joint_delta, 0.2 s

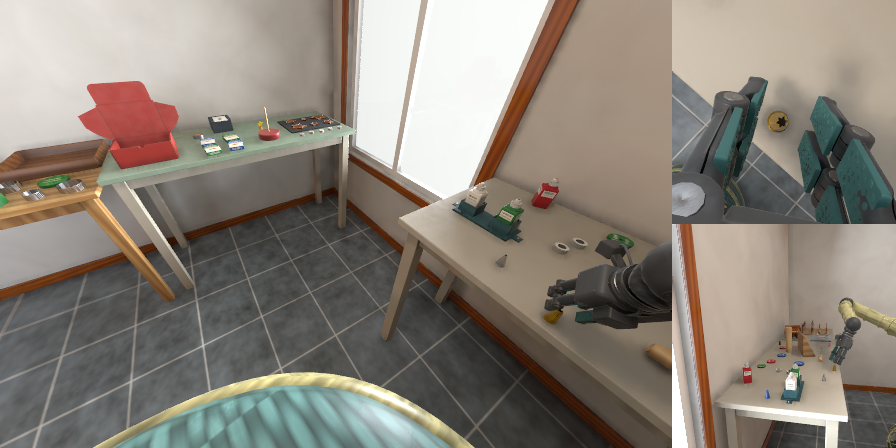R joints 121 44 71 132 82 69 74, 616 -70 919, 44 12 -89, 27 -96 0, 38. Torso joints 470. Base. Camera 107 63 1329, 52 57 -64, 74 -68 0

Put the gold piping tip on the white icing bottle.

R482496484500468487511494 B500500500
